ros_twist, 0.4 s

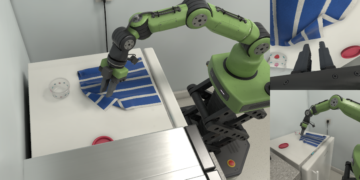R 625 30 72, 32 20 -93, -54 84 -1, 22. Camera 744 668 882, -22 -59 -78, -96 26 7

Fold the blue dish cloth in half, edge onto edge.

twist: {linear: {x: 0.062, y: 0.078, z: -0.009}, angular: {x: 0.07, y: -0.06, z: 0.07}}
gripper: {position: 0.022}
